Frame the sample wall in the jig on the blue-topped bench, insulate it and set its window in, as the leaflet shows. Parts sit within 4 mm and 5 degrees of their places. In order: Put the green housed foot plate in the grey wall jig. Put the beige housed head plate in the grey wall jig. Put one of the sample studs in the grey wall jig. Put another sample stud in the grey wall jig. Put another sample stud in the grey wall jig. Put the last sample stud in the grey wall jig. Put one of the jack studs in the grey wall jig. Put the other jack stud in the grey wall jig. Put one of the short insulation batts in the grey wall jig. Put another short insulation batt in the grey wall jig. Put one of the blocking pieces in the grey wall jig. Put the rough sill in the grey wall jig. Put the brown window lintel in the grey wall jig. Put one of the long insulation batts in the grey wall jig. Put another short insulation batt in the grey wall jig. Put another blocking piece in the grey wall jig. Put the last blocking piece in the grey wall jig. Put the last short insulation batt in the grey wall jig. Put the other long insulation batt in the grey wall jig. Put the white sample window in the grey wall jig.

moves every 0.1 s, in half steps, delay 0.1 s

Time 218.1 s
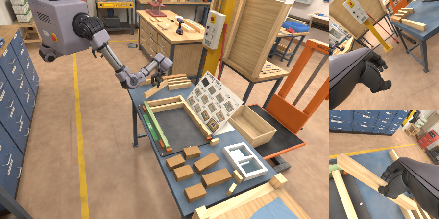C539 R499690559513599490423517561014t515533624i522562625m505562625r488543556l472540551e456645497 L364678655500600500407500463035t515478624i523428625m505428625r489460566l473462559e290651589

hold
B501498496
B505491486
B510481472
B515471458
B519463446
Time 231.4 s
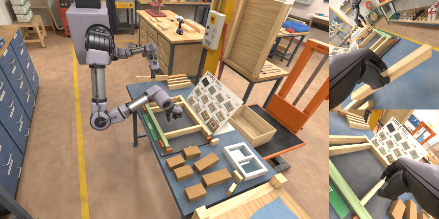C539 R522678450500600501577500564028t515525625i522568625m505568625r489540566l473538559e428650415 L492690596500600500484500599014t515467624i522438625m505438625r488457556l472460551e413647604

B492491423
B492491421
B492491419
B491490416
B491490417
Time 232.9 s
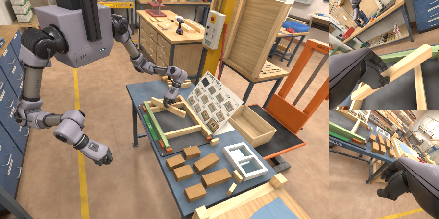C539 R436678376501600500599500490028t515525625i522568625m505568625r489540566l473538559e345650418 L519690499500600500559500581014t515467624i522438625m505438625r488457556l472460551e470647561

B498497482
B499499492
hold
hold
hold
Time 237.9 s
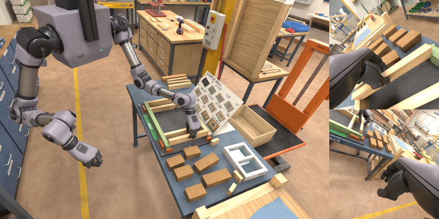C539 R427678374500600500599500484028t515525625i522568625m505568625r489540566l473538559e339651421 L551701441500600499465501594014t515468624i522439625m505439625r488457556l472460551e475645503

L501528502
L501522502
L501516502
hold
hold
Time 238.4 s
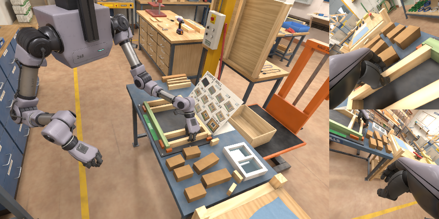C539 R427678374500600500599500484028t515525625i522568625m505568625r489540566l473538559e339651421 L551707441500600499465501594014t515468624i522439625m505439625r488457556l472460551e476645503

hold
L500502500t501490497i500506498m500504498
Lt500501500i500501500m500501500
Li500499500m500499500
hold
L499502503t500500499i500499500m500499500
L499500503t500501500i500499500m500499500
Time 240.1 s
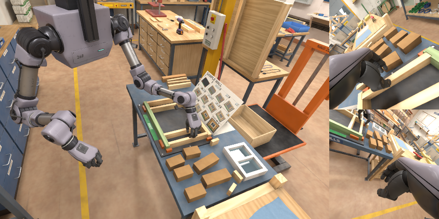C539 R427678374500600500599500484028t515525625i522568625m505568625r489540566l473538559e339651421 L551697441500600499465501594028t515475624i522432625m505432625r489460565l473462559e475646504

R500536500i500499500 L475474536
R499556503 L459466559
R499568503 L449460575501500502500
R499562503 L442462584
R501548502 L440466585
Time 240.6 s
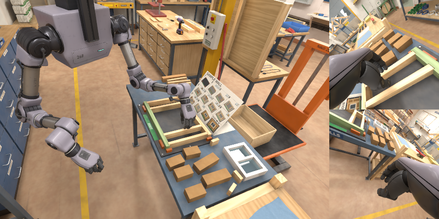C539 R427689374500600501599500484026t515526625i522567625m505567625r489540566l473538559e341652426 L543690452501600499465501594028t515475624i522432625m505432625r489460566l473463559e467652515

R500526500 L437470587501500502500
L438474589
L440476590501498502500
L441478587
L448480573
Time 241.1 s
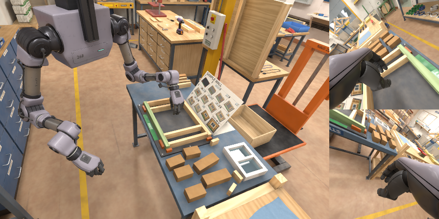C539 R427696374500600501599500484026t515526625i522567625m505567625r489540566l473538559e343653429 L527682475501600500464500593028t515475624i522432625m505432625r489460566l473463559e457656542

L461486554
L480492529
L493498510
hold
hold
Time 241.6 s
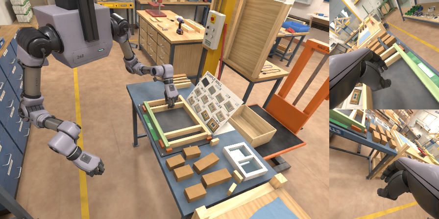C539 R427696374500600500599500484026t515526625i522567625m505567625r489540566l473538559e343653429 L519678487500600500464500593028t515475624i522432625m505432625r489460566l473463559e454651562

hold
B501501504
B502503510
B503505517
B504507523
B505509530
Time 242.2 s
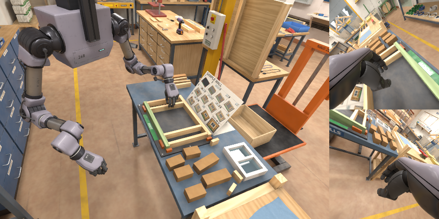C539 R432696375500600500599500487026t515526625i522567625m505567625r489540566l473538559e346653428 L520678490500600500461500592028t515475624i522432625m505432625r489460566l473463559e453651564

B506511537
B507513544
B508515550
B509517556
B509519560
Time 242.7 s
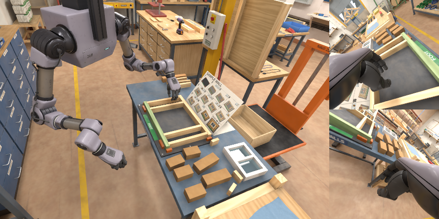C539 R455696384500600500600500501026t515526625i522567625m505567625r489540566l473538559e362654424 L525678511500600500448500586028t515475624i522432625m505432625r489460566l473463559e449651574

B510520564
B511521569
B511522573
B511524577
B512525581
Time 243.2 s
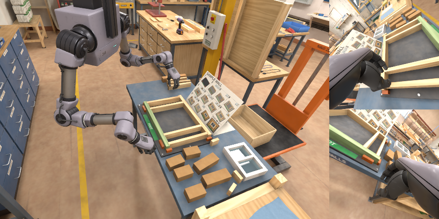C539 R486696405500600500597500522026t515526625i522567625m505567625r489540566l473538559e390654424 L528678543500600500431500573028t515475624i522432625m505432625r489460566l473463559e438651591

B513526583
B513526585
B513527586
B513527587
B513527586
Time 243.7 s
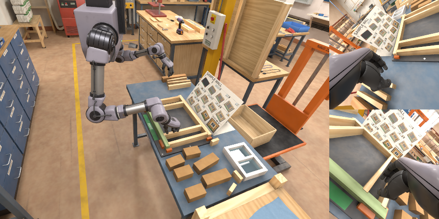C539 R525696448500600500585500553026t515526625i522567625m505567625r489540566l473538559e425654433 L518678593500600500411500546028t515475624i522432625m505432625r489460566l473463559e420651607

B513526587
B512526585
B512525582
B512525582
B512525580
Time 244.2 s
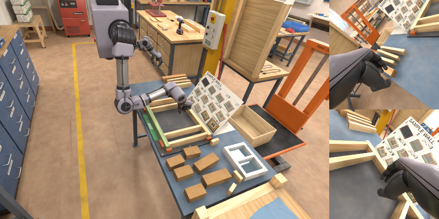C539 R546696498500600500564500577026t515526625i522567625m505567625r489540566l473538559e456654453 L494678634500600500401500516028t515475624i522432625m505432625r489460566l473463559e396651616

B512524576
B511522572
B510520568
B510519562
B509517557
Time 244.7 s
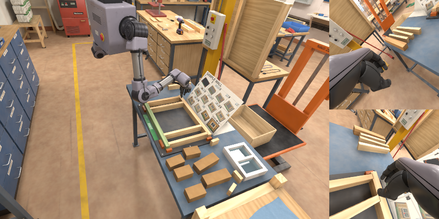C539 R550696546500600500540500592026t515526625i522567625m505567625r489540566l473538559e476654478 L464678663500600500401500488028t515475624i522432625m505432625r489460566l473463559e374651618

B508516552
B507514546
B507513541
B506510535
B505508528
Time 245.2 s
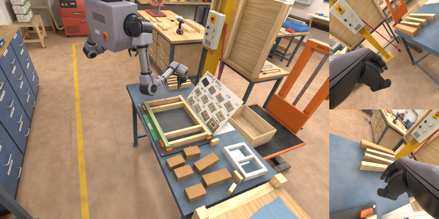C539 R546696578500600500522500597026t515526625i522567625m505567625r489540566l473538559e486654497 L439678676500600500405500470028t515475624i522432625m505432625r489460566l473463559e360651616

B503506521
B502504514
hold
hold
R502500499
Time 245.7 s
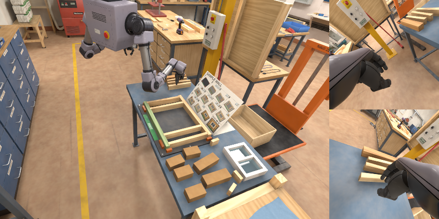C539 R543696589500600500515500599026t515526625i522567625m505567625r489540566l473538559e489654505 L430678680500600500407500463028t515475624i522432625m505432625r489460566l473463559e355651615

hold
hold
hold
R506500517500492500500
R511500539500482500500
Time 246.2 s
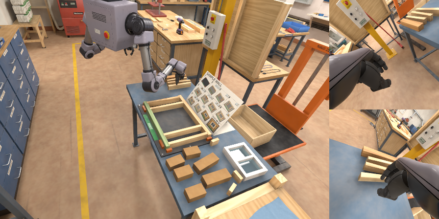C539 R543696589500600500516500599026t515526625i522567625m505567625r489540566l473538559e489653504 L430678680500600500407500463028t515475624i522432625m505432625r489460566l473463559e355651615

R520500561500474500500
R523500573500468500500
R525500581500464500500
R525502581500464500500
R522508576500468500500
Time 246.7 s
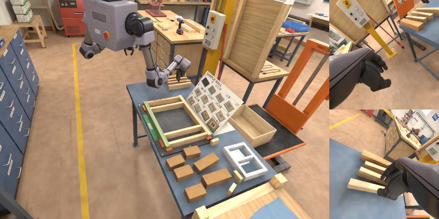C539 R548696605500600500491500600026t515526625i522567625m505567625r489540566l473538559e496656524 L430678680500600500407500463028t515475624i522432625m505432625r489460566l473463559e355651614

R518516562500472500500
R510524540500482500500
R504528518
R500520500
hold
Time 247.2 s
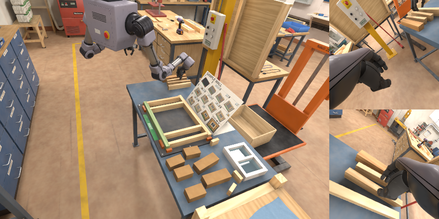C539 R552701619499600500471500596026t515526625i522567625m505567625r489540566l473538559e502653543 L430678680500600500407500463028t515475624i522432625m505432625r489460566l473463559e355651615

R502500499
hold
R500502500
R503512501
R506524499
R504528500
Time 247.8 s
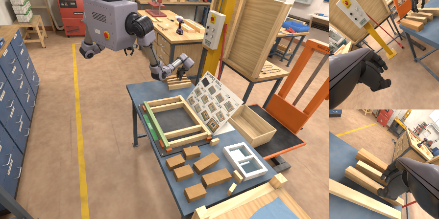C539 R552703618499600500471500596026t515526625i522567625m505567625r489540566l473538559e502653543 L430678680500600500407500463028t515475624i522432625m505432625r489460566l473463559e355651615

R502526499
R500522500
R500516500
R500508500
R500504500
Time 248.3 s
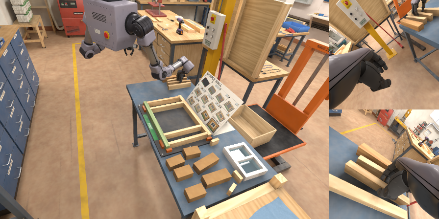C539 R553709618499600500471500596026t515526625i522567625m505567625r489540566l473538559e503652544 L430678680500600500407500463028t515475624i522432625m505432625r489460566l473463559e355651615

hold
hold
Rt500503500i500498500m500498500
Rt500506500i499495500m500495500
Ri499495500
Rt500505500i499494500m500495500
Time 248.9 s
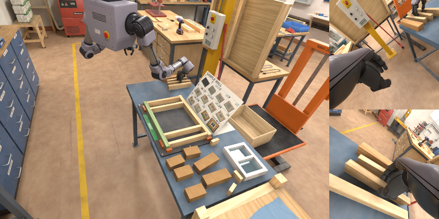C539 R553710618500600500471500596022t515529625i522565626m505565625r489540566l473538559e503652544 L430678680500600500407500463028t515475624i522432625m505432625r489460566l473463559e355651615

Rt500501500i500499500m500499500
Rt501512496i500494498m500495498r500500499l500500499
R499498498t503523492i499490496m500491496r500500497l500500497
R499482498t503525490i499488495m500489495
R500464500t503522491r500500497
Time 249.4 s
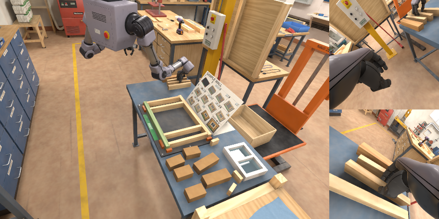C539 R553710618499600500471500596015t515533624i522562625m505562625r489540564l473538558e502653544 L430678680500600500407500463028t515475624i522432625m505432625r489460566l473463559e355651615

R503444501t503523492i499487496m500488495r500500497l500500498
R500432500500498500500t503523492i499486496l500500498
R494428492500494500500t503524491r500500497l500500498
R484438481500488500500t503523491l500501498
R472456464500478500500t502522492i499488496r500501497l500501498
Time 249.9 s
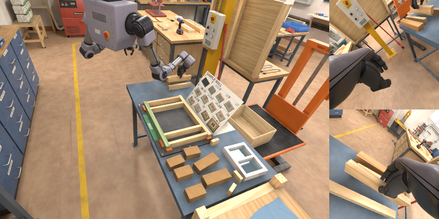C539 R552695618500600500470500595014t515533624i522562626m505562625r489540560l473538554e503653541 L430678680500600500407500463028t515475624i522432625m505432625r489460566l473463559e355651615

R462480452500468500500t502520493m500490496l500501498
R456494443500464500500i499489496r500501498l500501498
R454498444499464503500t502519493m500491496r500501499
R454500444499464503500t502518494r500501499l500501499
R457502445501464502500i499490497r500502499
